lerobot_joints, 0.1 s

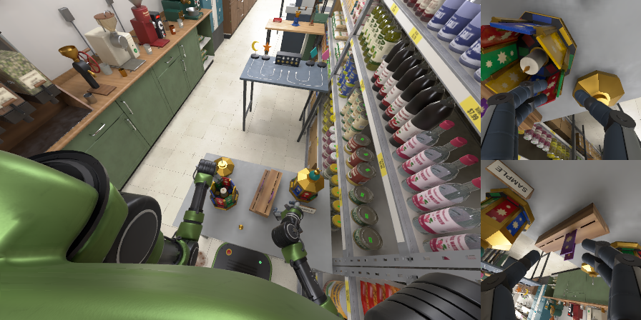R joints -37 -31 122 -57 -64 -76, 385 -125 211, 50 15 -85, -67 70 -27, 62, tips 0 -40 145, 12 39 147, -12 39 147. L joints 8 -8 105 -17 -65 -126, 476 270 155, 12 -22 -97, 60 79 -11, 40, tips 0 29 145, 12 -28 146, -12 -27 147. Torso joints 813. Base. Camera 99 19 1006, 52 15 -84, 27 -96 0
{"right_j1.pos": -37.3, "right_j2.pos": -31.0, "right_j3.pos": 122.0, "right_j4.pos": -57.0, "right_j5.pos": -64.1, "right_j6.pos": -75.9, "right_grip.pos": 49, "right_thumb_x.pos": 0.0, "right_thumb_y.pos": -40.2, "right_thumb_z.pos": 145.2, "right_index_x.pos": 11.5, "right_index_y.pos": 38.8, "right_index_z.pos": 146.7, "right_middle_x.pos": -11.5, "right_middle_y.pos": 38.9, "right_middle_z.pos": 146.6, "left_j1.pos": 7.6, "left_j2.pos": -8.3, "left_j3.pos": 104.6, "left_j4.pos": -17.5, "left_j5.pos": -64.5, "left_j6.pos": -126.3, "left_grip.pos": 32, "left_thumb_x.pos": 0.0, "left_thumb_y.pos": 29.3, "left_thumb_z.pos": 145.0, "left_index_x.pos": 11.5, "left_index_y.pos": -27.9, "left_index_z.pos": 146.4, "left_middle_x.pos": -11.5, "left_middle_y.pos": -27.4, "left_middle_z.pos": 146.6, "t1.pos": 813.5, "forward.pos": 0.0, "left.pos": 0.0, "turn_left.pos": 0.0}

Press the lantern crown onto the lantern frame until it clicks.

{"right_j1.pos": -37.2, "right_j2.pos": -31.0, "right_j3.pos": 122.0, "right_j4.pos": -57.0, "right_j5.pos": -64.0, "right_j6.pos": -75.9, "right_grip.pos": 49, "right_thumb_x.pos": 0.0, "right_thumb_y.pos": -39.5, "right_thumb_z.pos": 145.3, "right_index_x.pos": 11.5, "right_index_y.pos": 38.6, "right_index_z.pos": 146.7, "right_middle_x.pos": -11.5, "right_middle_y.pos": 39.3, "right_middle_z.pos": 146.9, "left_j1.pos": 3.2, "left_j2.pos": -9.0, "left_j3.pos": 105.7, "left_j4.pos": -30.1, "left_j5.pos": -69.7, "left_j6.pos": -98.7, "left_grip.pos": 63, "left_thumb_x.pos": 0.0, "left_thumb_y.pos": 49.3, "left_thumb_z.pos": 145.8, "left_index_x.pos": 11.5, "left_index_y.pos": -48.1, "left_index_z.pos": 146.4, "left_middle_x.pos": -11.5, "left_middle_y.pos": -48.5, "left_middle_z.pos": 146.5, "t1.pos": 813.5, "forward.pos": -0.1, "left.pos": 0.0, "turn_left.pos": 0.0}
